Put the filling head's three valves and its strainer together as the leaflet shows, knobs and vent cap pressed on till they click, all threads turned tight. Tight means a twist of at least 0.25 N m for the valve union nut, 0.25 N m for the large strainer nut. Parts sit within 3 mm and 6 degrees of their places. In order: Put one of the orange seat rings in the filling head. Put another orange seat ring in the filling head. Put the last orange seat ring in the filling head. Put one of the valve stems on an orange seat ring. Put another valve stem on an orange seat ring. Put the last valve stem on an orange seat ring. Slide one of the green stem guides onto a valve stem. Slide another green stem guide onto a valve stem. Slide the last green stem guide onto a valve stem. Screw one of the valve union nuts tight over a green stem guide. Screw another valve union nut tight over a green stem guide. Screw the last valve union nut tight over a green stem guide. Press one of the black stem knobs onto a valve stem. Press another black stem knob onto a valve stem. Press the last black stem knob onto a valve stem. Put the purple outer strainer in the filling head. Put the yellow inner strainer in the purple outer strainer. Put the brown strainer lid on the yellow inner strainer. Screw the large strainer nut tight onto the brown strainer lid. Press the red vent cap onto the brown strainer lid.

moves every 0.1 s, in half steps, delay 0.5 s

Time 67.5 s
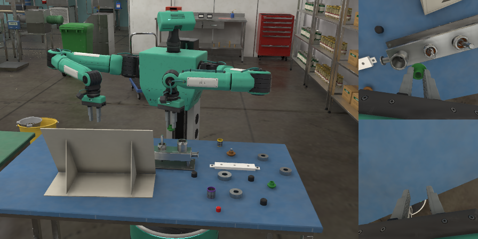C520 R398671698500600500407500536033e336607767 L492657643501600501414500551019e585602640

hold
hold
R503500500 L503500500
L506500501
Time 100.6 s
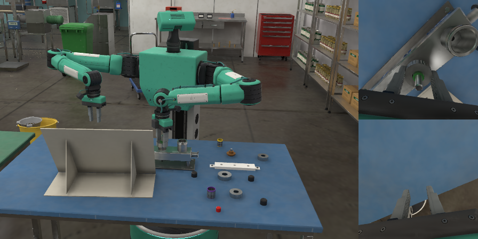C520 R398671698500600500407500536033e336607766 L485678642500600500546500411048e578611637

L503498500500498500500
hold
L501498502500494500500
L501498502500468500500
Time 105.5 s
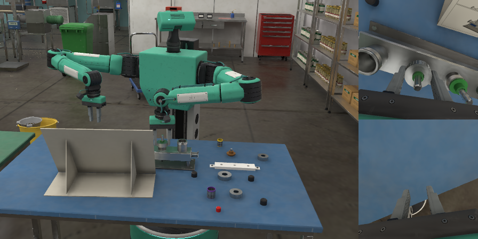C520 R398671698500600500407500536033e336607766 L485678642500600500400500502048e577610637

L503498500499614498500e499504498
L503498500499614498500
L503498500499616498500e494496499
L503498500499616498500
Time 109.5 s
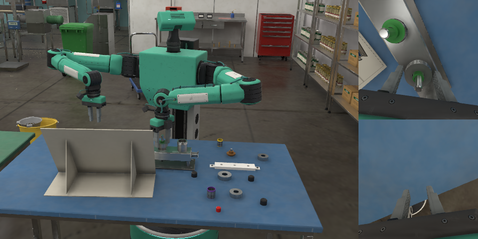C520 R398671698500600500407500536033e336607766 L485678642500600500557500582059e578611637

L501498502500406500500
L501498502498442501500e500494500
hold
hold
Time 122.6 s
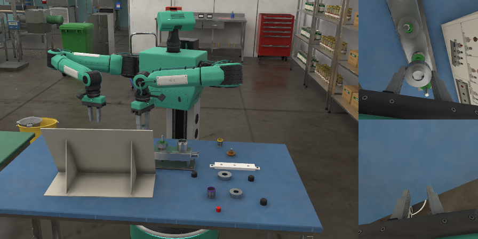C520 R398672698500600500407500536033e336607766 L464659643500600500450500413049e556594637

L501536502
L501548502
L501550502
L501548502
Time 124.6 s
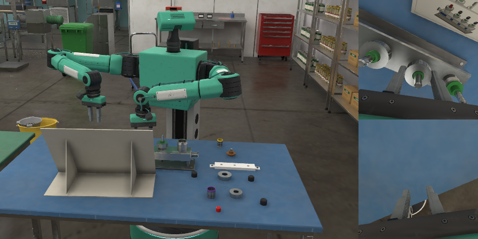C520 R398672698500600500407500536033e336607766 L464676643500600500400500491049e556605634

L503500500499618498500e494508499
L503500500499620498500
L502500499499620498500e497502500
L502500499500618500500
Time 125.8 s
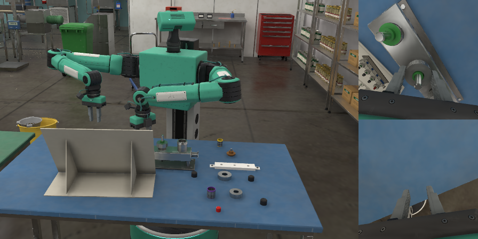C520 R398671698500600500407500536033e336607766 L464677643500600501581499559049e556609634

L503498500500616500500
L503498500500608500500
L503498500498594501500e500502500
L503498500498558501500
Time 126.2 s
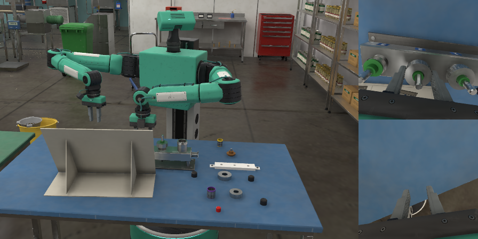C520 R398671698500600500407500536033e336607766 L464677643500600500597500477049e556610634

L503498500500522500500
hold
hold
L503500500500500500511
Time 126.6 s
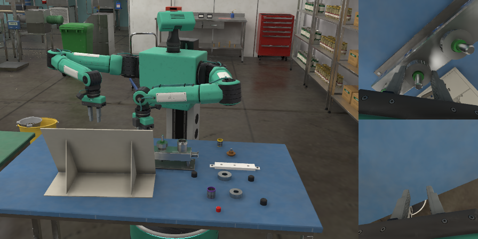C520 R398672698500600500407500536033e336607766 L464677643500600500550500414048e556611634

hold
hold
L501498502
L501498502500494500500
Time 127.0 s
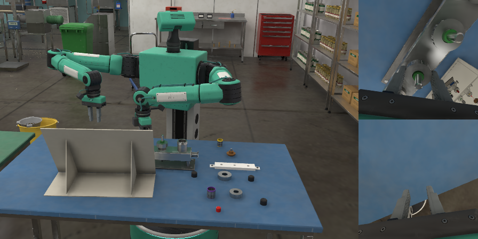C520 R398671698500600500407500536033e336607766 L464677643500600500535500406048e556611634

L501498502500468500500
L503498500498436501500
L503498500498410501500e500498500
L501498502500394500500
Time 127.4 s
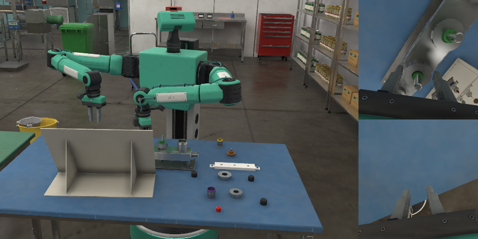C520 R398671698500600500407500536033e336607766 L464677643500600500535500406059e556611634

L501498502500388500500e497498500
L501498502500386500500
L503498500498386501500e500496500
L504498502498384501500
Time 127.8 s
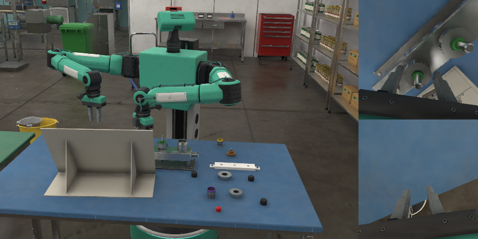C520 R398671698500600500407500536033e336607766 L464677643500600500562500422059e556611634

L504498502500386500500e496492501
L501498502501384502500
L501498502501386502500
L502500503500386500500e500496500
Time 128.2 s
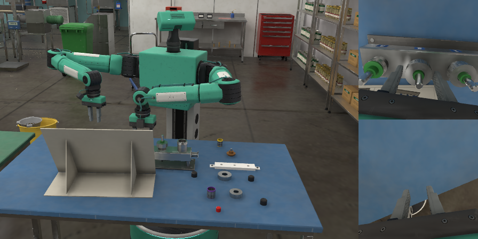C520 R398672698500600500407500536033e336607766 L463677643500600500600500493059e556610634

L503500500500386500500
L501498502500386500500
L503498500500384500500e500494500
L503498500500386500500
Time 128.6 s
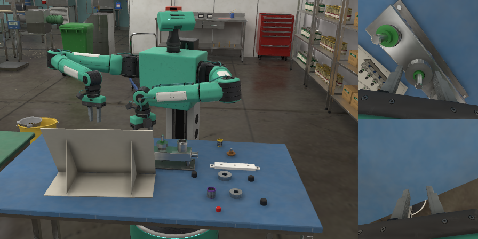C520 R398672698500600500407500536033e336607766 L464677643500600500572500569059e556609634

L501498502498386501500
L502498503498386501500e496494501
L502498503500384500500
L503498500501386502500e498492501
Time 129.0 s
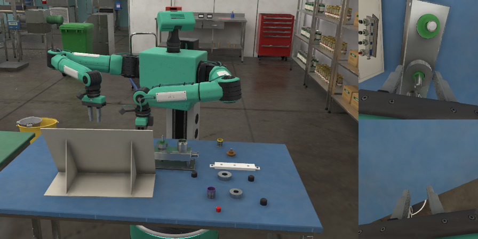C520 R398671698500600500407500536033e336607766 L464677643500600500498500600059e556608634

L503500500501384502500
L503498500500386500500
L501498502500386500500e493494501
L501498502498386501500
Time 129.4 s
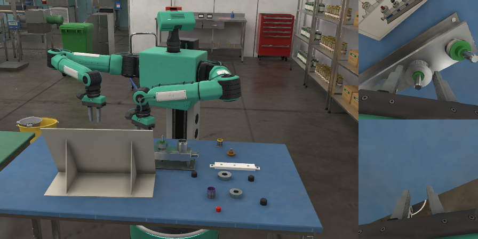C520 R398672698500600500407500536033e336607766 L464677643500600500424501565059e555607634

L504498502498394501500
L504498502500408500500e498492501
L503498500500446500500
L501498502
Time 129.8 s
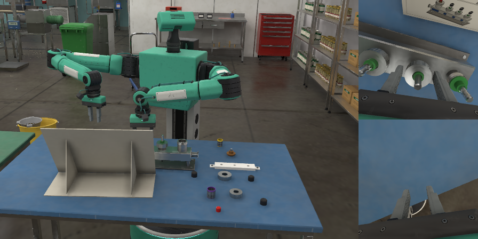C520 R398671698500600500407500536033e336607766 L464677643501600500401501487059e555605634

hold
hold
L503498500500500500475
hold
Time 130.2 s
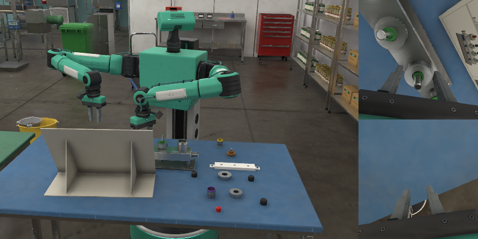C520 R398672698500600500407500536033e336607766 L464677643501600500433501425059e555603635

hold
hold
L501498502500506503500
L501498502500532503500
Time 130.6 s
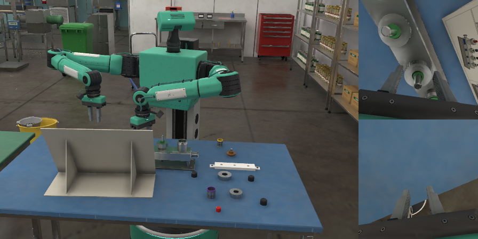C520 R398671698500600500407500536033e336607766 L464677643501600500436500423058e555603635

L501498502500564500500
L501498502500592500500
L501498502500608500500e499510498
L501498502500614500500
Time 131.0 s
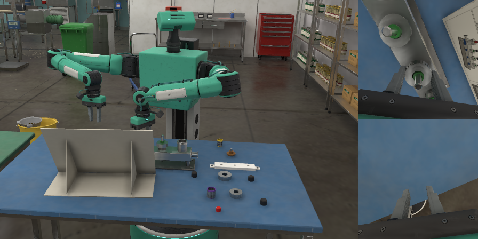C520 R398671698500600500407500536033e336607766 L464677643501600500436501423048e555603635

L501498502500614500500e502508499
L503498500500616500500
L503498500500614500500e497504500
L503498500500614500500
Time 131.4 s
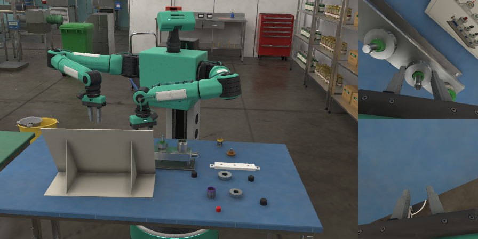C520 R398671698500600500407500536033e336607766 L464677643500600500406500465048e555605634

L503498500500616500500
L503498500500616500500e497506500
L503498500500616500500
L503498500500616500500
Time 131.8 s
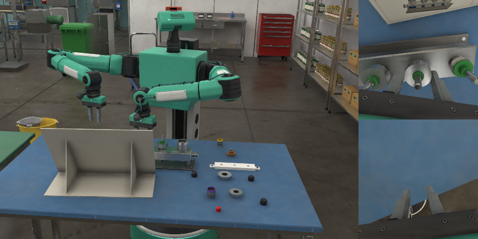C520 R398672698500600500407500536033e336607766 L464677643500600500411500545048e555606634

L503498500500614500500e497506500
L504498499500614500500
L504498499499614498500
L504498499499616498500e497504500
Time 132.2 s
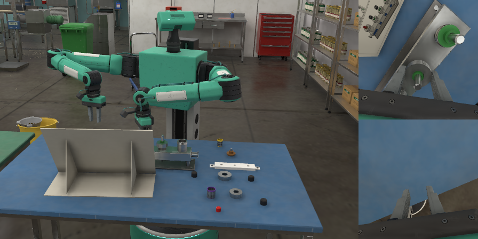C520 R398672698500600500407500536033e336607766 L463677643500600500475500597048e556607634

L502498499500616500500
L502498499500614500500e497502500
L502498499500614500500
L502498499500614500500
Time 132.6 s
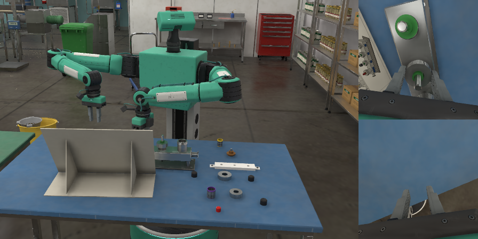C520 R398672698500600500407500536033e336607766 L464677643500600500563500578048e556609634

L502498499500614500500e497504500
L502498499498616501500
L502498499498614501500
L502498499498604501500e500502500
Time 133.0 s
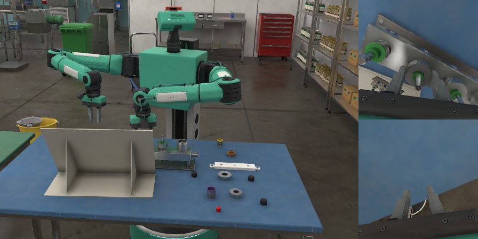C520 R398671698500600500407500536033e336607766 L464677643500600501599500516048e556610634

L502498499498590501500
L502498499500556500500
hold
L502498499498504501500
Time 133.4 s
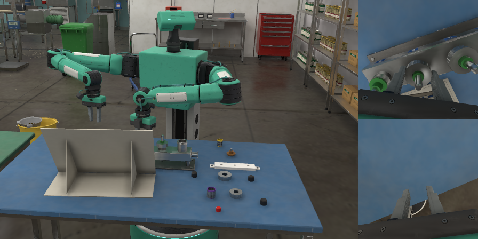C520 R398671698500600500407500536033e336607766 L464677643500600501577500437048e556611634

hold
hold
L502498499498498501511
hold
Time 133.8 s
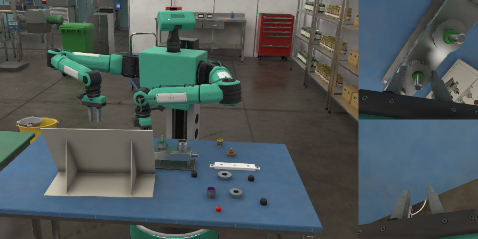C520 R398671698500600500407500536033e336607766 L464677643500600501535500406048e556611634

hold
L502498503500500500500
L502498503500494500500
L503498500500468500500
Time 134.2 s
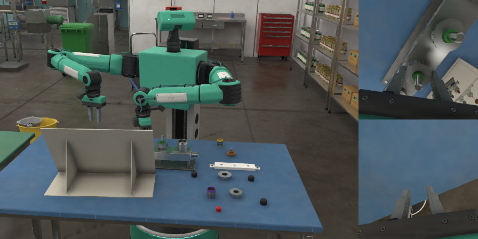C520 R398671698500600500407500536033e336607766 L464677643500600501534500406050e556611634

L503498500500436500500e500496500
L503498500500408500500
L502498503500392500500
L502500503500386500500e500496500
L501500502500384500500
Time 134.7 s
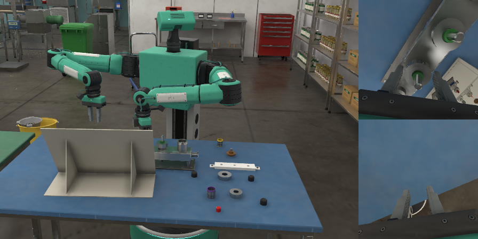C520 R398671698500600500407500536033e336607766 L464677643500600500536500407059e556611634

L501498502500384500500
L501496502498386501500e500496500
L503498500498388501500
L503498500500386500500e500494500
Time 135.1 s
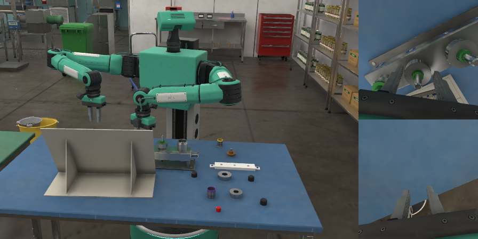C520 R398672698500600500407500536033e336607766 L464677643500600500582500443059e556611634

L503498500500386500500
L501498502500386500500e493494501
L502500503500384500500
L503498500500386500500
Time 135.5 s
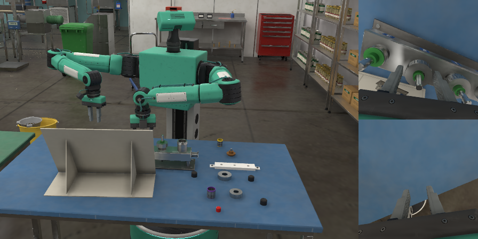C520 R398671698500600500407500536033e336607766 L464677643500600500597500524059e556610634

L503498500500386500500e500498500
L501498502500384503500
L502498503498386501500e496492501
L504498502500384500500
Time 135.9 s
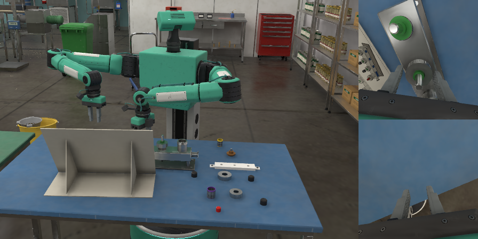C520 R398672698500600500407500536033e336607766 L464677643500600500548500588059e556609634

L503498500501386502500e498492501
L501500502501386502500
L501498502500386500500
L501498502500384500500e500494500
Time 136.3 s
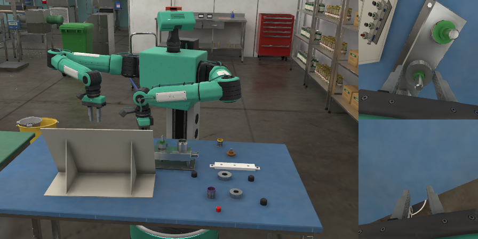C520 R398672698500600500407500536033e336607766 L464677643500600500467500594059e556608634

L503498500498384501500
L504498502498386501500
L504498502500396500500e496494501
L503498500500410500500
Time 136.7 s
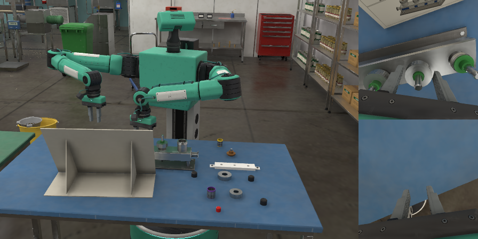C520 R398672698500600500407500536033e336607766 L464677643500600500408500538059e555606634

L501498502500444500500
hold
hold
hold
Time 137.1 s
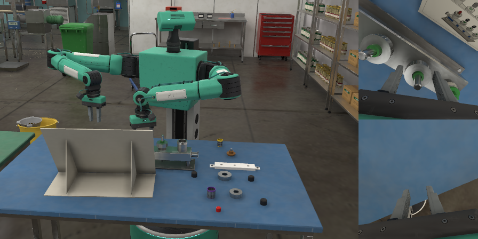C520 R398671698500600500407500536033e336607766 L464677643500600500410500457059e555605634

L503498500498500501475
hold
hold
hold
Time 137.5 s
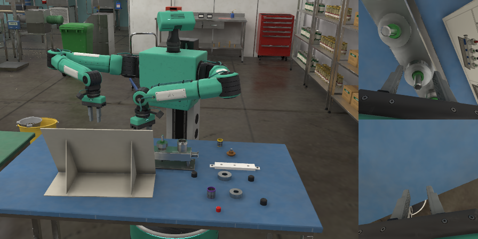C520 R398672698500600500407500536033e336607766 L464677643501600500436501423059e555604635

L501498502501518502500
L501498502500548500500
L501498502500578500500e497504500
L501498502500602500500
L501498502500612500500
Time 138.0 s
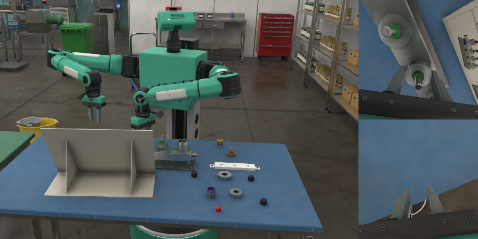C520 R398671698500600500407500536033e336607766 L464677643500600500436500423048e555604635

L503498500500614500500e502508499
L503498500500614500500
L503498500500616500500e497504500
L503498500500614500500
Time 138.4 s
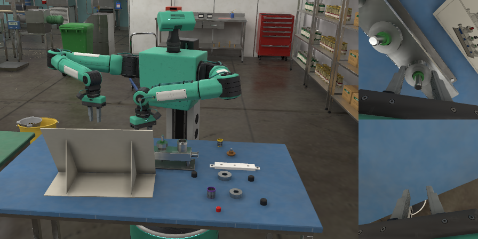C520 R398672698500600500407500536033e336607766 L464677643500600500415500447048e555605634

L503498500499614498500
L503498500499614498500e494508499
L503498500499616498500
L503498500499614498500e497502500
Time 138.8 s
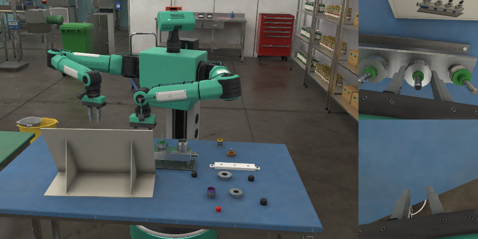C520 R398671698500600500407500536033e336607766 L464677643500600500403500526048e556606634

L503498500499616498500
L504498499499616498500
L504498499499616498500e497504500
L504498499499616498500
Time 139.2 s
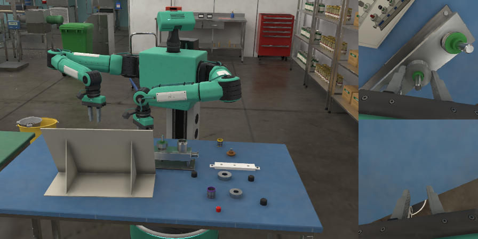C520 R398672698500600500407500536033e336607767 L464677643500600500455500589048e556608634

L503498498499614498500e497500500
L503498498500616500500
L503498498500614500500
L503498498500616500500e497504500
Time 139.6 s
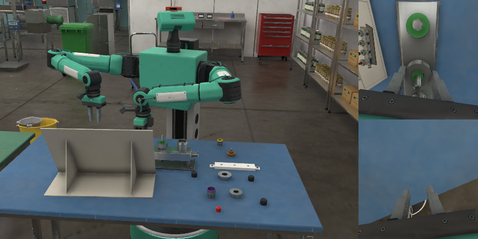C520 R398672698500600500407500536033e336607766 L464677643500600501536500593048e556609634

L503498498498616501500
L502498499498616501500
L502498499498616501500e500502500
L502498499498608501500
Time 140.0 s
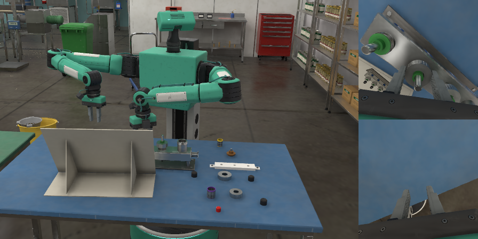C520 R398671698500600500407500536033e336607766 L464677643500600501593500536048e556610634

L502498499498600501500
L502498499498574501500
L502498499498538501500
hold
